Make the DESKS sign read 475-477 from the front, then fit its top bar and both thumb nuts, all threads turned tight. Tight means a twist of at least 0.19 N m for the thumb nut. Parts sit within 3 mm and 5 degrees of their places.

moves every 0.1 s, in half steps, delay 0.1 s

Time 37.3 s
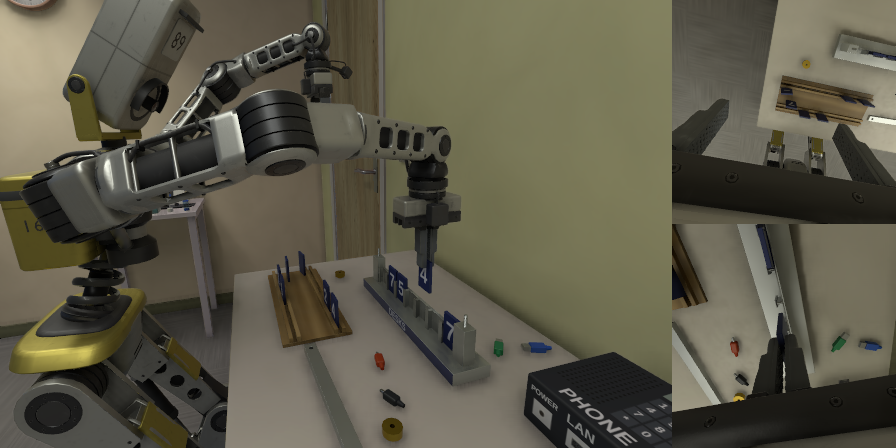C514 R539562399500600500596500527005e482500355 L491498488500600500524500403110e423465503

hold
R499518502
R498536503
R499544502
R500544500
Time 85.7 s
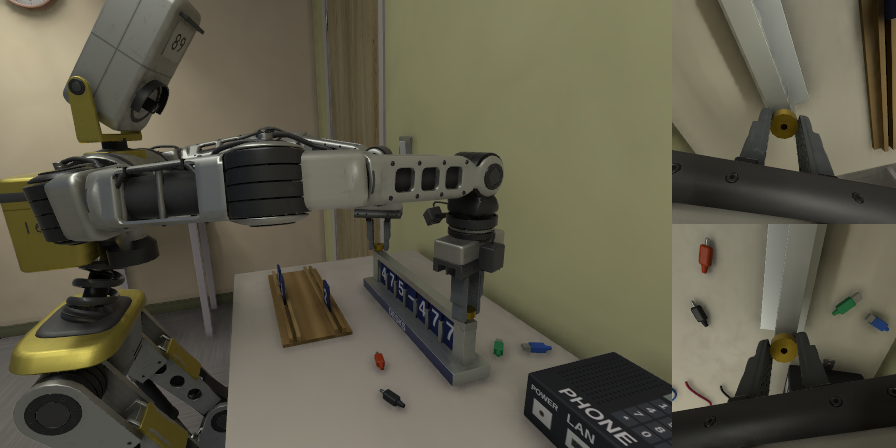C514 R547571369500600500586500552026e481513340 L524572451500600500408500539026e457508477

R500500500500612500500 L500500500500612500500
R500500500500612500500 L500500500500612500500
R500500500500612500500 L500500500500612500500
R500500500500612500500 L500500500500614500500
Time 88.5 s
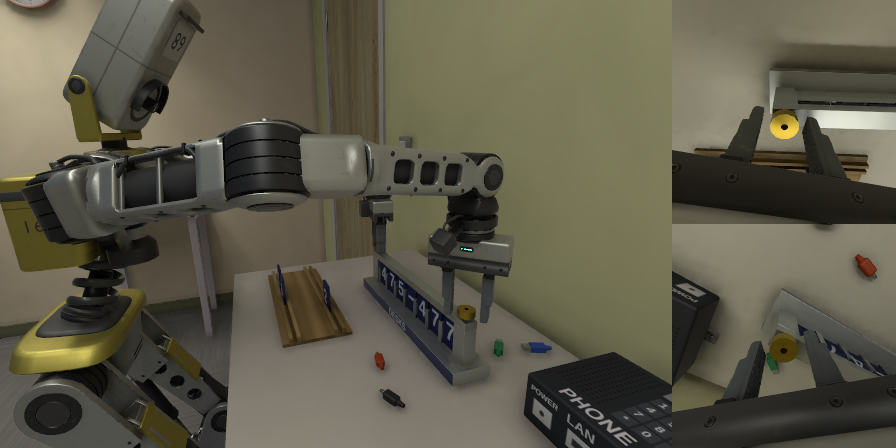C514 R547572369500600500410500544042e481509341 L524572451500600500518500402042e457513480

R500500500500388500500 L500498500500386500500
R500500500500388500500 L500498500500388500500
R500500500500388500500 L500500500500388500500
R500500500500388500500 L500500500500388500500
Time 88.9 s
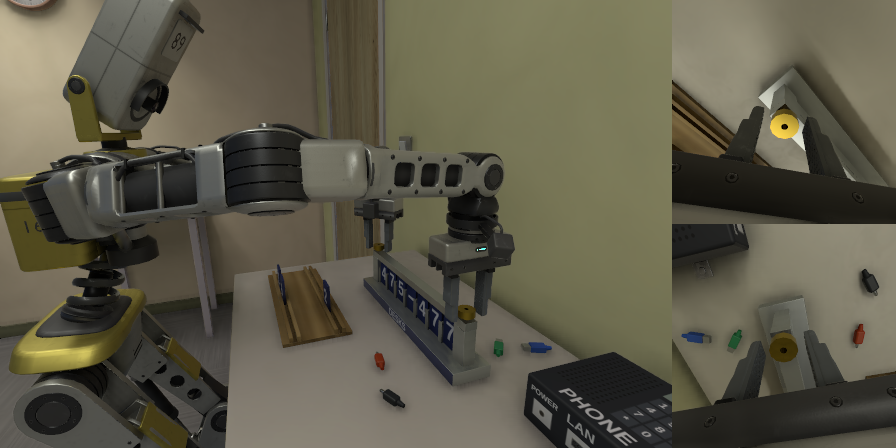C514 R547572369500600500407500463042e481510341 L523572451500600500585500447042e457512480

R500498500500388500500 L500500500500388500500
R500500500500388500500 L500500500500388500500
R500500500501388498500 L500500500501388498500
R500500500501388498500e500496497 L500500500501388498500
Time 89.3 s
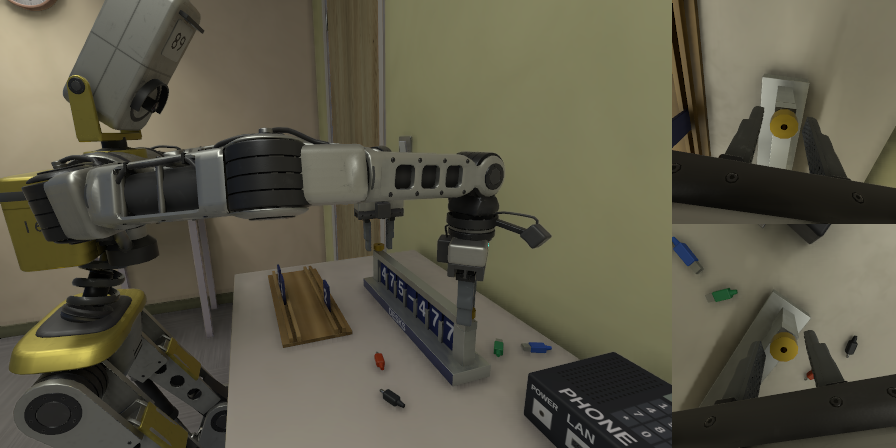C514 R547572369500600500465500406042e481511341 L524572451500600500596500527042e457511479

R500500500498388499500 L500498500500388500500
R502500501498388499500 L502498501500388500500
R500502500500388500500 L500500500500388500500
R501500498500388500500 L500500497500388500500e498492496
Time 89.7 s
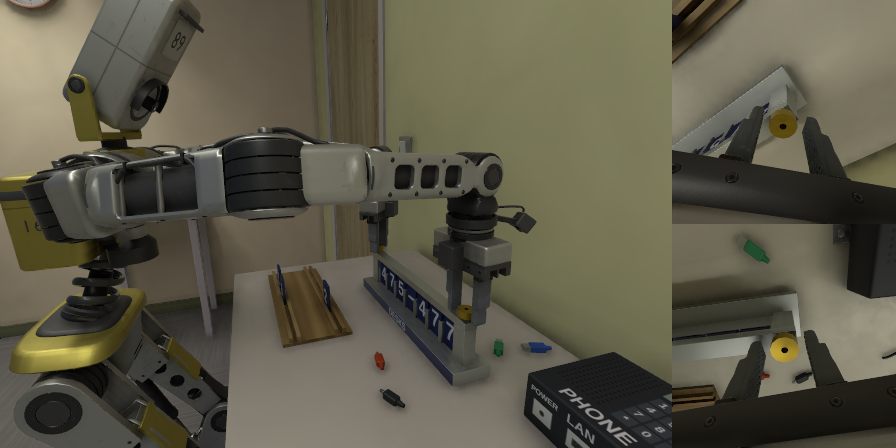C514 R547572369500600500546500411042e481511340 L524571452500600500545500590042e457510479

R500498500500388500500 L500500500500388500500
R500500500500388500500 L500500500501388498500
R500500500500386500500 L500500500500388500500
R500500500500386500500 L500500500500388500500
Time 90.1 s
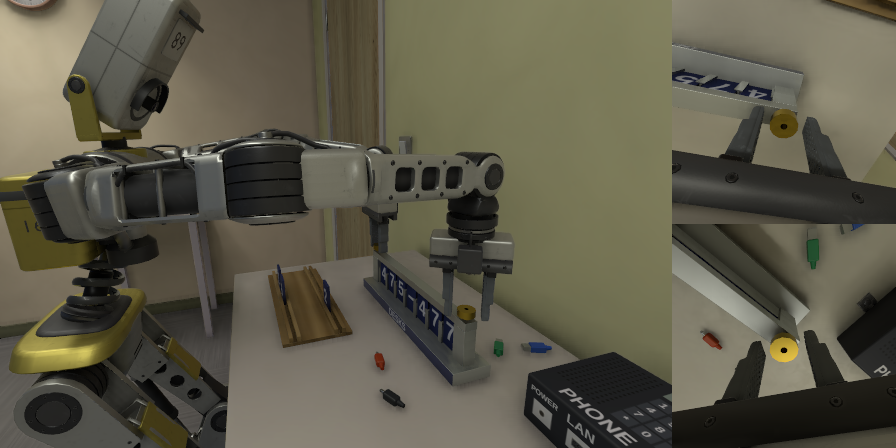C514 R547572369500600500597500474042e481512340 L523572451500600500464500593042e457509478

R500500500500388500500 L500500500500388500500
R500500500500388500500 L500500500500388500500
R500500500498388499500 L500500500500388500500
R500500500500388500500 L500500500501388498500e499488494
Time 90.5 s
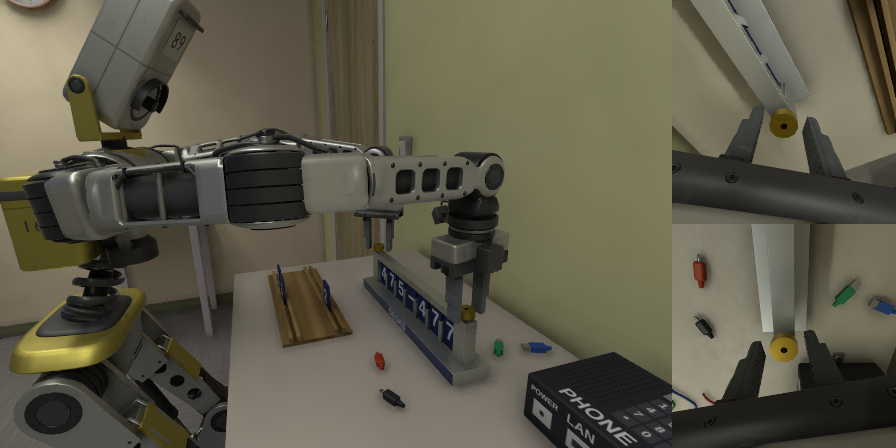C514 R547571369500600500584500554042e481513340 L524572451500600500407500536042e457508478

R500500500500388500500 L500500500501388498500
R500500500500394500500 L500500500500392500500
R500500500500418500500 L500500500500418500500
R500500500500446500500e498496499 L500500500500446500500
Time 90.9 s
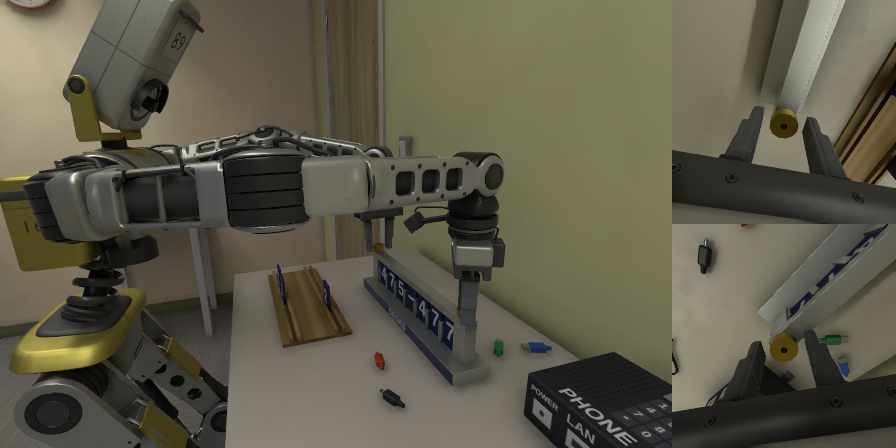C514 R547571369500600500521500598042e481514340 L524572451500600500409500459042e457506477

R500500500500460500500 L500500500500460500500
R500500500500464500500 L500500500500464500500
R500502500500464500500 L500502500500464500500
R500500500500474500474 L500500500500474500474
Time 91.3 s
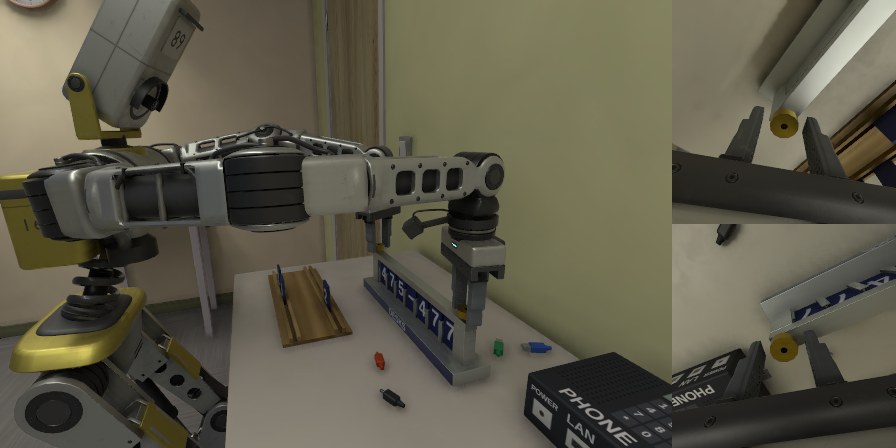C514 R547572369500600500490500599042e481514340 L524572451500600501426500433042e457506476

R500500500500524500500 L500500500500526500500
R500500500500580500500 L500500500500580500500
R500500500500608500500 L500500500500606500500
R500500500500612500500 L500500500500612500500
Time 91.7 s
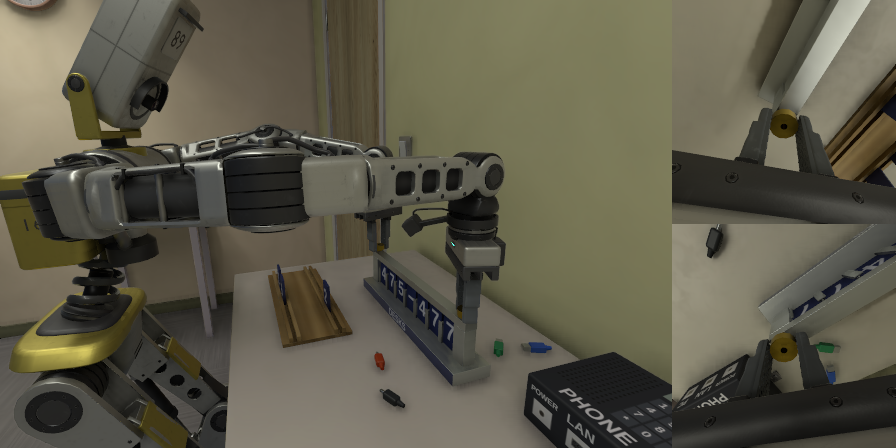C514 R547572369500600500520500598026e481514340 L524572451500600500409500458026e457506477

R500500500500612500500 L500500500499612502500
R500500500500608500500e500490503 L500500500499608502500
R500500500500582500500 L500500500500582500500
R500500500500554500500 L500500500500554500500
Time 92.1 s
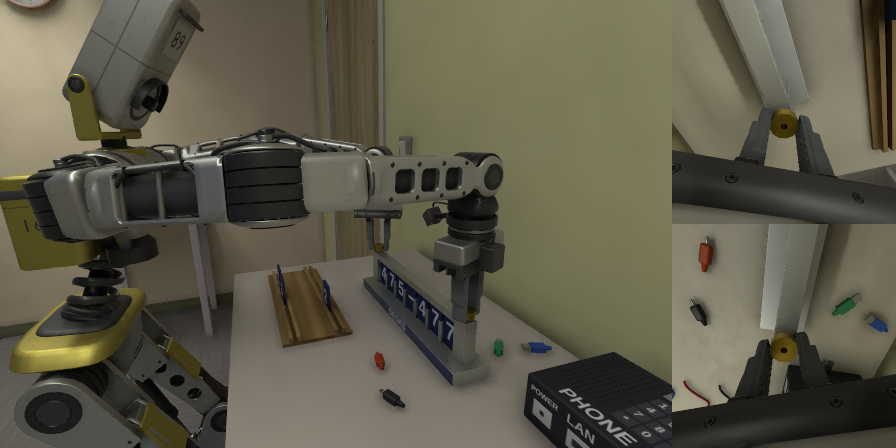C514 R547572369500600500584500555026e481513340 L524572451500600500406500535026e457508478

R500500500500540500500 L500500500500540500500
R500500500500538500500 L500500500500536500500
R500500500500536500500 L500500500500536500500
R500500500500542500500 L500500500500542500500
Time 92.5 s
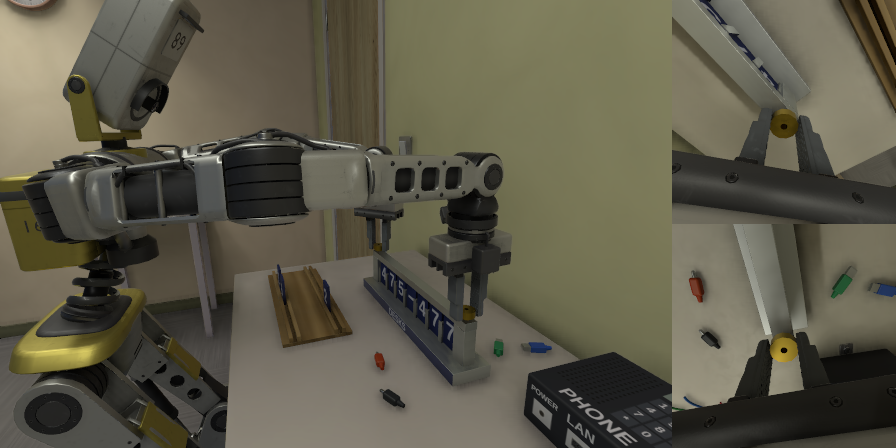C514 R547572369501600500596500526026e481513340 L524572451500600500421500562026e457508478

R500500500500568500500 L500500500500568500500
R500500500502594501500 L500500500500596500500
R500500500502608501500 L500500500500608500500
R500500500500612500500 L500500500500612500500
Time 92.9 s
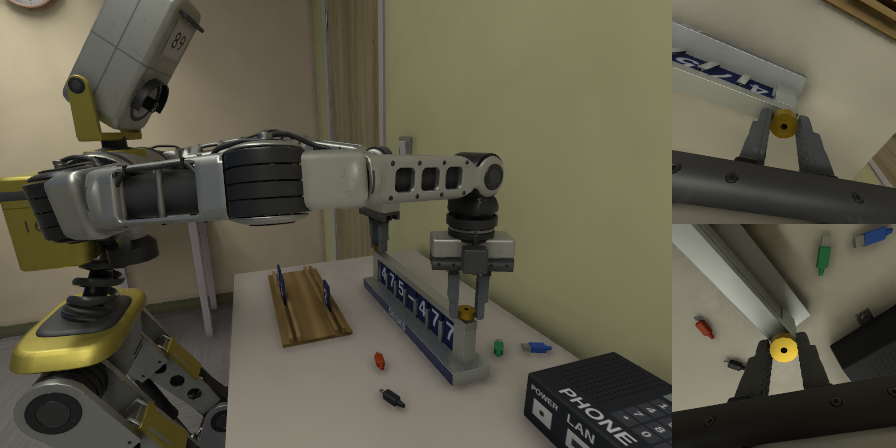C514 R547572369500600500596500471026e481512340 L524572451500600500467500594026e457509479

R500500500500612500500 L500500500500612500500e501500498
R500500500500612500500 L500500500500612500500
R500500500500612500500 L500500500500612500500
R500500500502614501500e500492503 L500500500500612500500
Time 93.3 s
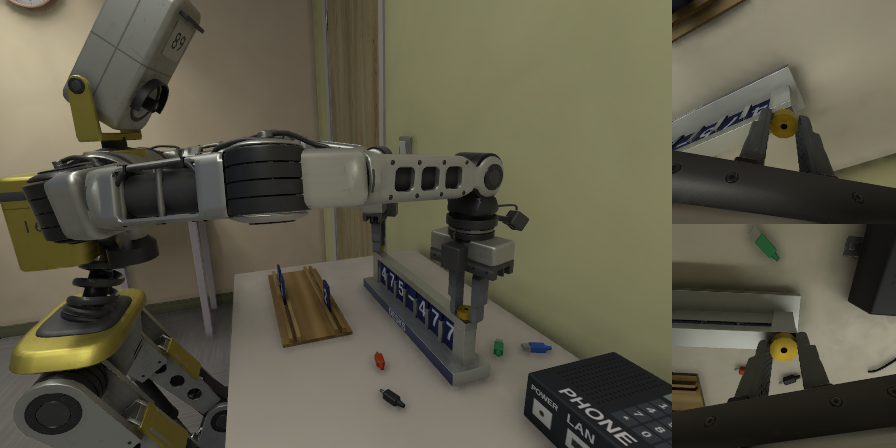C514 R547572369500600500543500410026e481512340 L524572451500600500547500588026e457510479

R500500500502614501500 L500500500500612500500
R500500500500608500500 L500500500500608500500
R500500500500580500500 L500500500500582500500
R500500500500552500500 L500500500500554500500
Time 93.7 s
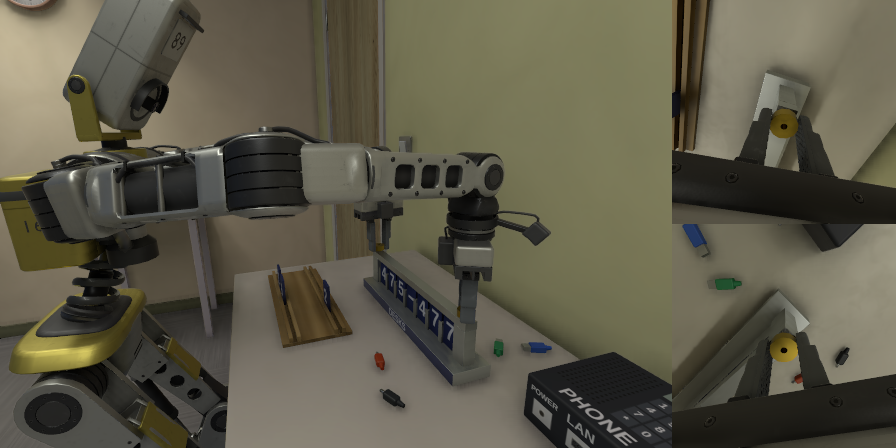C514 R547572369500600500466500406026e481511341 L524572451500600500596500528026e457511479

R500500500500540500500 L500500500500540500500
R500500500500538500500 L500500500500538500500
R500500500500536500500 L500500500500536500500
R500500500500542500500 L500500500500542500500
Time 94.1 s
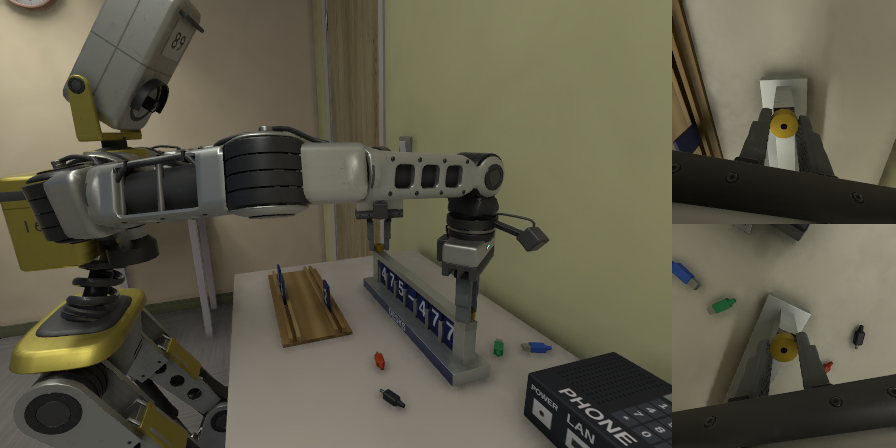C514 R547572369500600500442500419026e481511341 L524572451500600500600500500026e457511480

R500500500500568500500 L500500500500568500500
R500502500500596500500 L500500500500594500500
R500502500500608500500 L500500500500608500500
R500502500500606500500e498488503 L500500500500608500500
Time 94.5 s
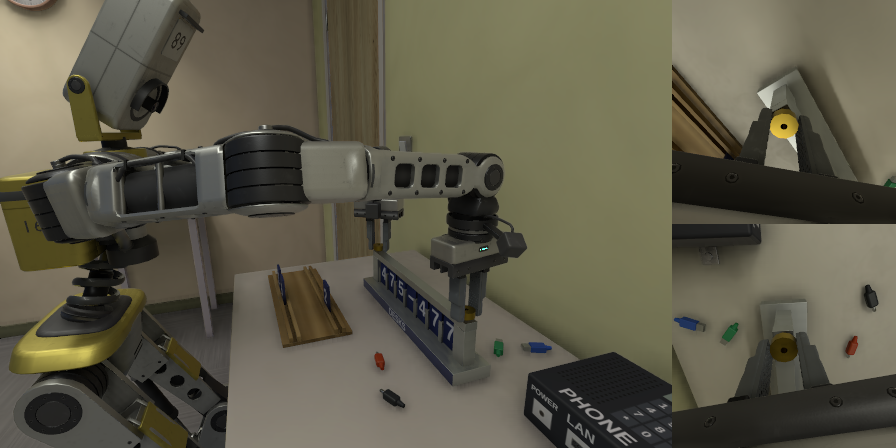C514 R547572369500600500406500466026e481510341 L524572451500600500583500444026e457512480

R500502500500582500500 L500500500500582500500
R500502500500554500500 L500500500500554500500
R500502500500540500500 L500500500500540500500
R500502500500538500500 L500500500500536500500
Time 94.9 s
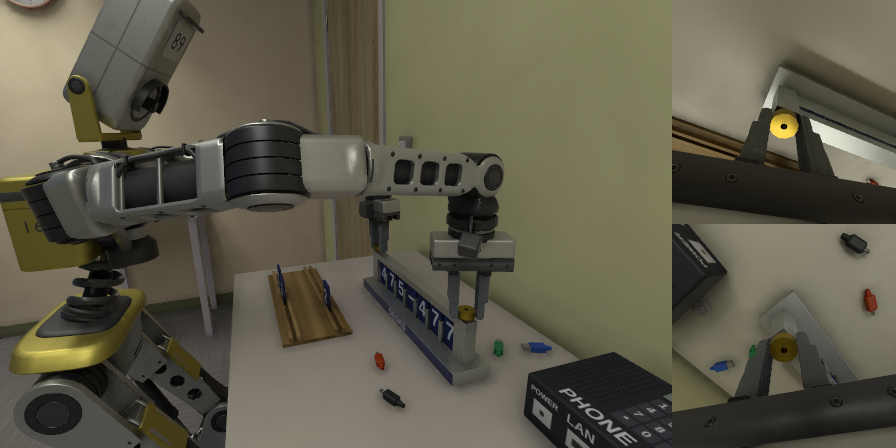C514 R547572369500600500402500520026e481509342 L524572451500600500542500409026e457513480

R500502500500536500500 L500500500500536500500
R500502500500540500500 L500500500500542500500
R500502500500568500500 L500500500500568500500
R500502500500588500500 L500500500500588500500
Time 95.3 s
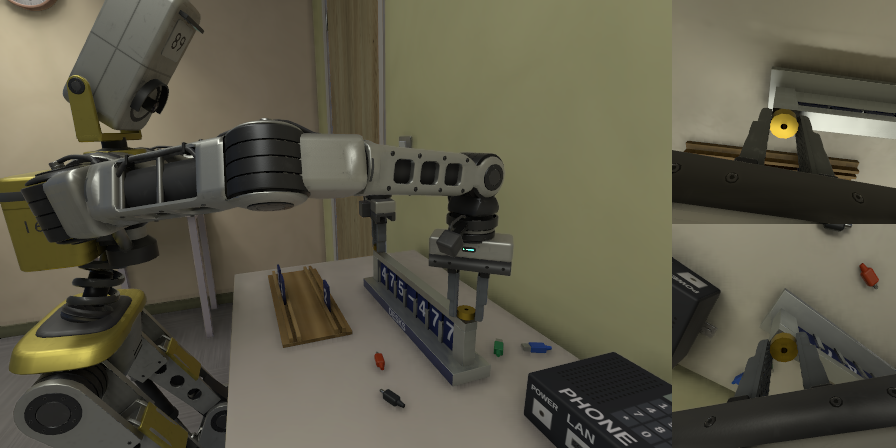C514 R547572369500600500413500549026e481508342 L524572451500600500511500401026e458513480

R500502500500562500500 L500500500500562500500
R500502500500524500500 L500500500500524500500
hold
hold
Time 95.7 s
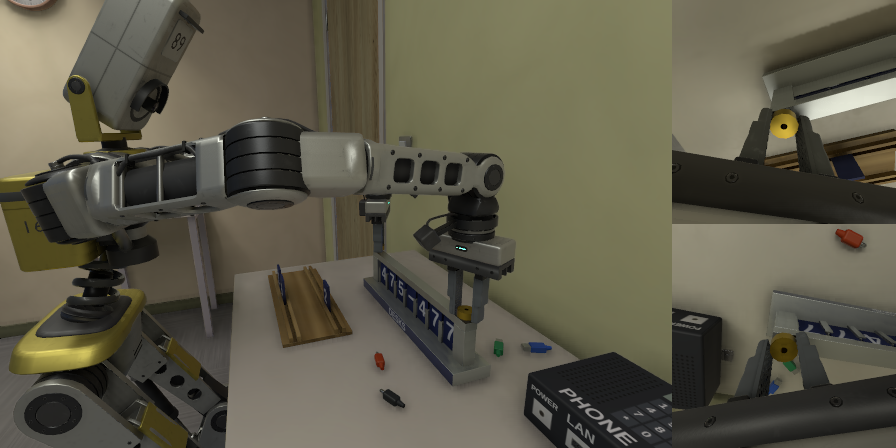C514 R547572369500600500437500577026e481508342 L524572451500600500475500403026e458514480

R500500500500454500516 L500500500500454500516
R500500500500408500500 L500500500500406500500e498490499
R500500500500388500500 L500498500500388500500
R500500500500392500500 L500498500500394500500
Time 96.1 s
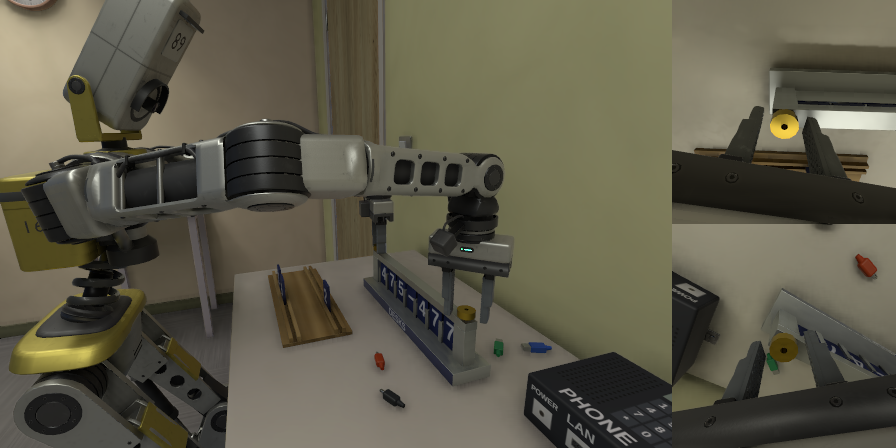C514 R547572369500600500410500544042e481509342 L524572451500600500518500402042e457513480

R500500500500418500500 L500500500500418500500
R500500500500448500500 L500500500500446500500
R500498500500460500500 L500498500500460500500
R500498500500462500500 L500498500501464498500
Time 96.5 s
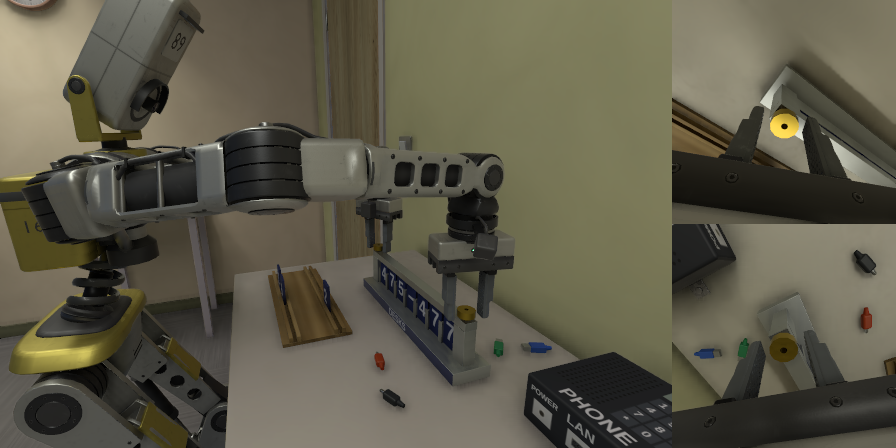C514 R547572369500600500400500491042e481510341 L524572451500600500567500425042e457512480

R500500500500464500500 L500500500500464500500
R500500500500460500500 L500500500500458500500
R500500500500434500500 L500500500500432500500
R500500500501404498500 L500500500500406500500
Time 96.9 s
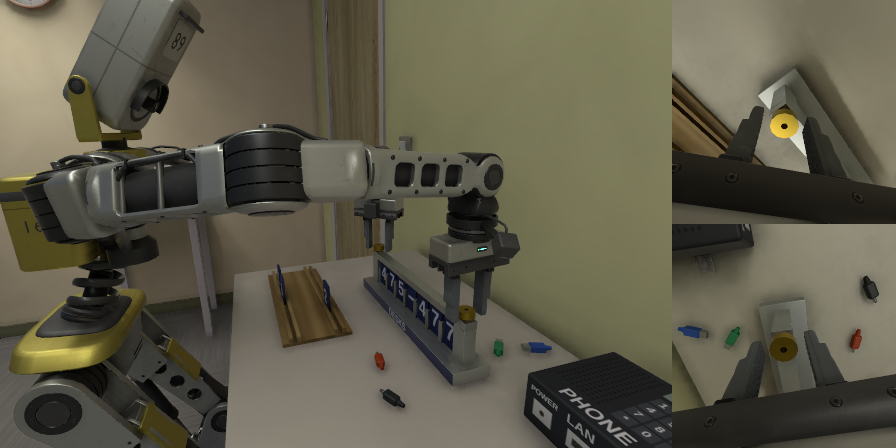C514 R547572369500600500408500460042e481510341 L524572451500600500587500450042e457512480

R500500500501390498500 L500500500500392500500
R501500498500394500500 L500500500500392500500
R500500500500420500500 L500500500500418500500
R500500500500446500500 L500500500500446500500
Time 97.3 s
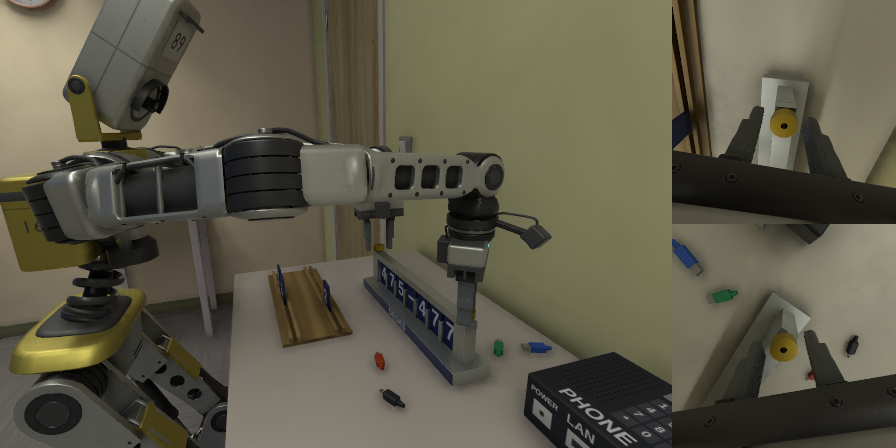C514 R547572369500600500461500408042e481511340 L524571451500600500597500524042e457511479

R500500500500460500500 L500500500500460500500
R502500501498462499500 L500500500500464500500
R502500501498464499500 L500500500501464498500
R500500500500458500500e499492502 L500500500501458498500
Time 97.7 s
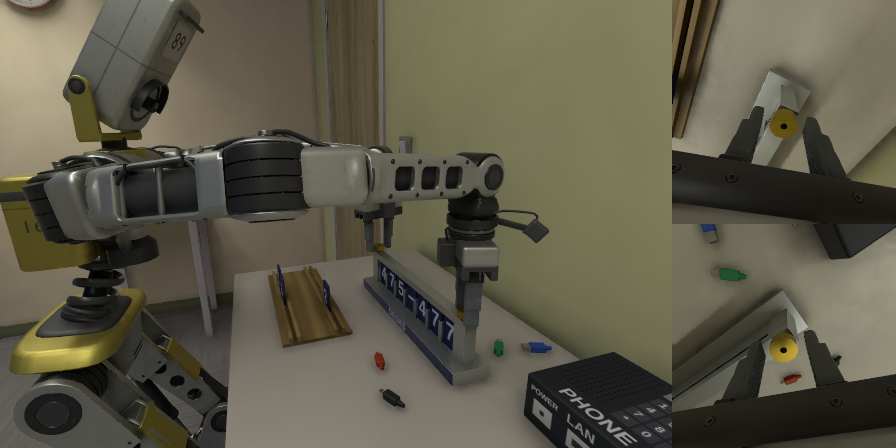C514 R547572369500600500492500400042e481512340 L524571451500600500585500552042e457511479

R500500500500432500500 L500500500500432500500
R500498500500410500500 L500500500500410500500e499490494
R499500502500422500500 L500498500500422500500
R498500499500448500500 L500498500500446500500
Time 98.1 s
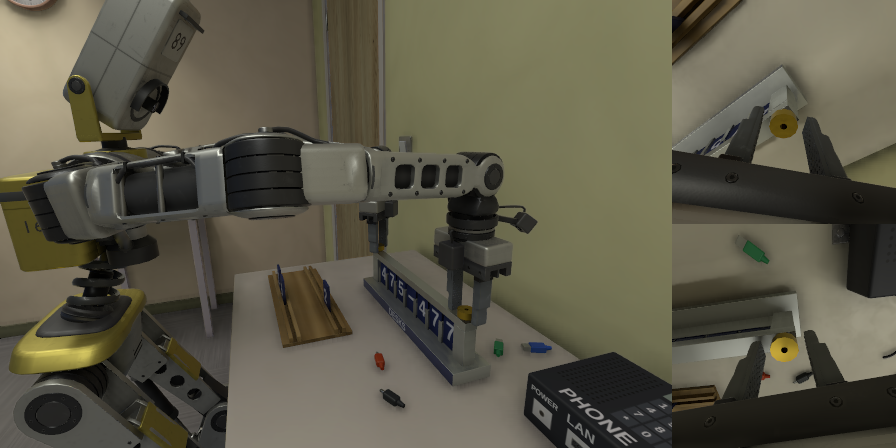C514 R547571369500600500542500409042e481511341 L524571451500600500548500588042e457510479

R500500500500460500500 L500502500500460500500
R501500498500462500500 L500502500500464500500
R500500500500464500500 L500500500500464500500
R500500500500460500500 L500498500500458500500
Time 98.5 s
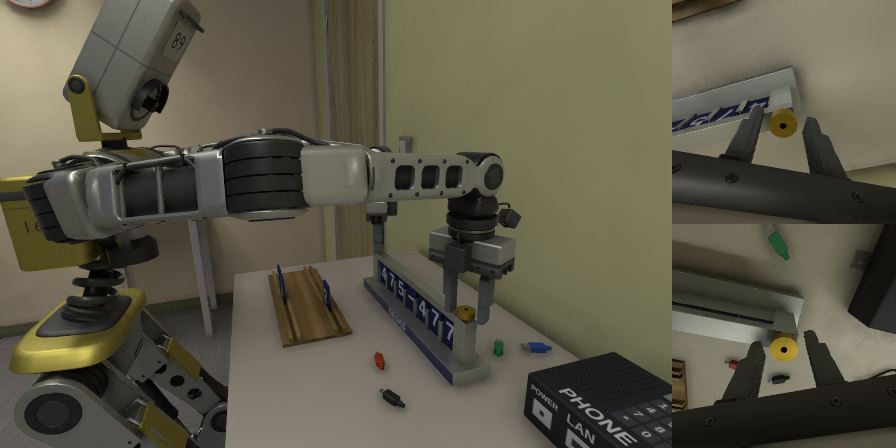C514 R547572369500600500568500427042e481511340 L524571451500600500519500598042e457509479

R500500500500432500500 L500500500500432500500
R500500500500404500500 L500500500500406500500
R500500500500392500500 L500500500500392500500
R500500500500388500500 L500500500500388500500
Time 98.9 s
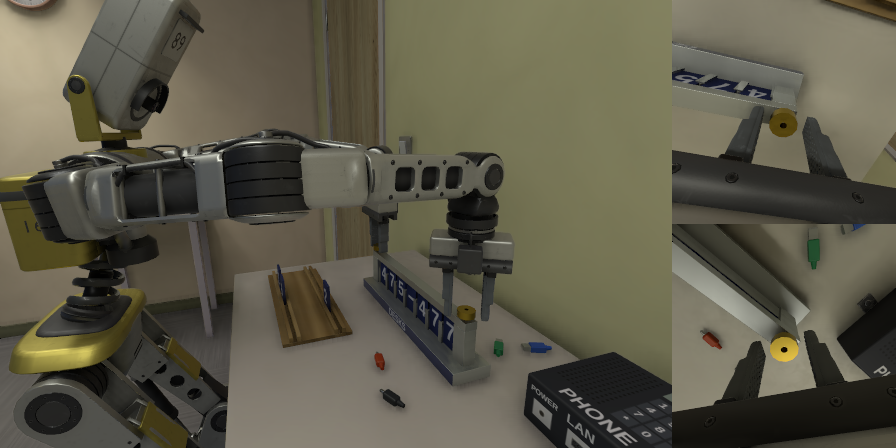C514 R547571369500600500597500474042e481512340 L524571451500600500464500593042e457509478

R500500500500388500500 L500500500501388498500
R500500500500388500500 L500500500501388498500
R500500500498388499500 L500500500500386500500
R500500500498388499500 L500500500500386500500
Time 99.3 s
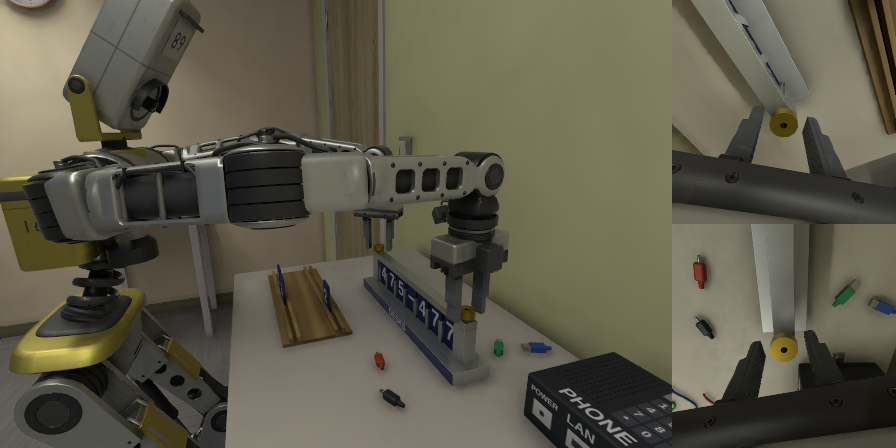C514 R547571369500600500589500545042e481513340 L524571451500600500411500545042e457508478

R500500500500388500500 L500500500500388500500
R501500498500394500500 L500500500500394500500
R501500498500418500500 L500500500500418500500
R500500500500446500500 L500500500500446500500e496490495
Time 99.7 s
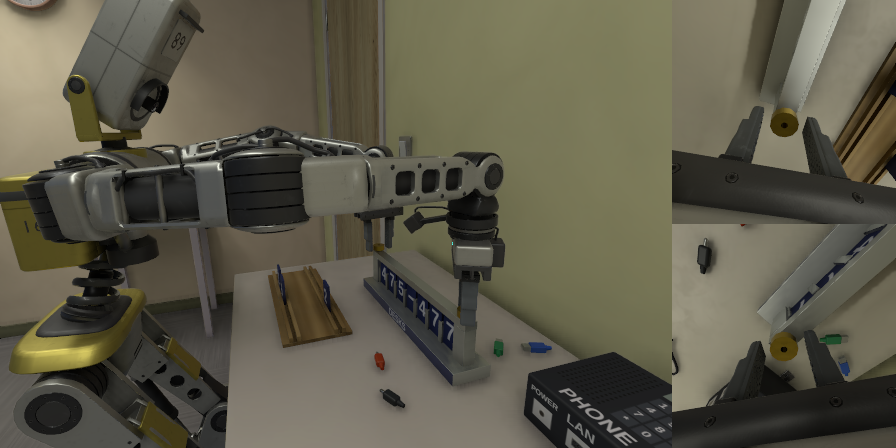C514 R547571369500600500521500598042e481514340 L524571451500600500409500458042e457507477

R500500500500460500500 L500500500500460500500
R500502500500464500500 L500498500500464500500
R500502500500464500500 L498500499500464500500
R499500502500474500474 L500500500500474500474
